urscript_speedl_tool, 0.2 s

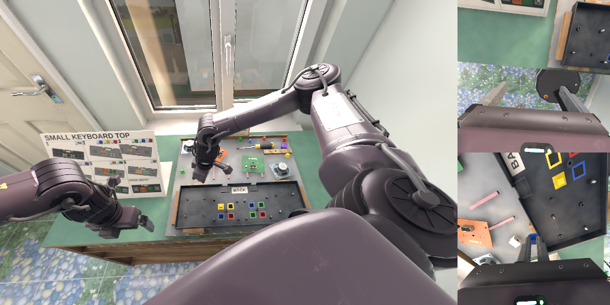R -107 623 365, -19 98 6, -30 0 -95, 11. L -294 554 147, 0 100 0, 100 0 5, 110. Base. Head -33 51. Camera 728, 0 78 63, 100 0 0

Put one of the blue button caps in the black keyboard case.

speedl(in_tool([0.171, 0.153, -0.030, -0.10, -0.01, -0.52]), a=5) # right
rq_move(238) # right
speedl(in_tool([0.000, 0.000, 0.000, 0.00, 0.00, 0.00]), a=5) # left
rq_move(0) # left
set_base([0.000, 0.000, 0.00])
set_head([0.00, 0.00])
